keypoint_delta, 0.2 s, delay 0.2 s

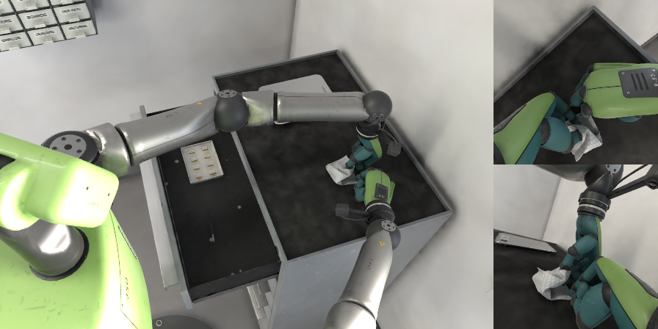R 302 876 584, -14 76 64, 37 -56 74, 0, tips 21 44 80, 17 46 124, 6 43 74, -10 40 66, -22 38 60. L 279 861 603, -52 84 -17, -80 -55 -26, 0, tips 15 -39 123, 17 -53 124, 6 -45 63, -10 -43 56, -22 -42 51. Camera 1049, 0 81 58, 100 0 0

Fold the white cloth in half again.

R500501500500501500500501500t500501501i500501500m500500500r500500500l500500500 L505506502498499499497499499t501492497i501506498m500500500r499500500l501501501
